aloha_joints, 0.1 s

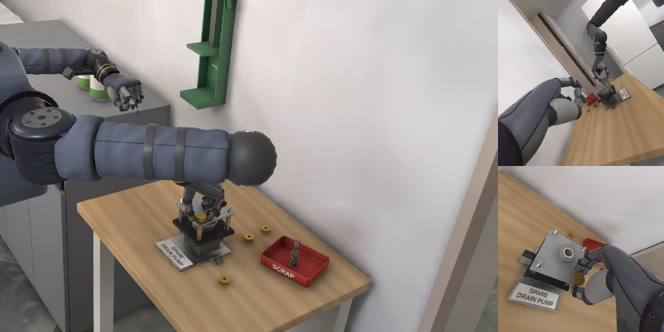R joints 97 45 -123 130 37 -75 112, 454 -173 134, 0 0 -100, 98 -20 0, 26, tips 15 26 124, 24 67 125, 6 68 125, -10 41 58, -22 40 52. L joints 40 57 -44 83 142 -72 -88, 501 222 200, 3 -64 -77, -3 77 -64, 0, tips 32 -78 95, 29 -109 121, 6 -40 64, -10 -38 59, -22 -37 55. Torso joints 792. Camera -302 -1082 958, 61 62 -50, 76 -64 12
[0.701, 0.992, -0.772, 1.443, 2.478, -1.254, -1.537, 0.00, 0.032, -0.078, 0.095, 0.029, -0.109, 0.121, 0.006, -0.040, 0.064, -0.010, -0.038, 0.059, -0.022, -0.037, 0.055, 1.699, 0.781, -2.150, 2.271, 0.654, -1.317, 1.948, 0.27, 0.015, 0.026, 0.124, 0.024, 0.067, 0.125, 0.006, 0.068, 0.125, -0.010, 0.041, 0.058, -0.022, 0.040, 0.052, 0.792]

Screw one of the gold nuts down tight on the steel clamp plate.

[0.701, 0.992, -0.772, 1.442, 2.477, -1.255, -1.537, 0.00, 0.033, -0.079, 0.094, 0.029, -0.110, 0.122, 0.006, -0.040, 0.064, -0.010, -0.038, 0.059, -0.021, -0.037, 0.055, 1.770, 0.925, -2.233, 2.262, 0.601, -0.924, 1.488, 0.28, 0.015, 0.026, 0.124, 0.024, 0.068, 0.125, 0.006, 0.068, 0.125, -0.010, 0.039, 0.062, -0.021, 0.040, 0.056, 0.792]
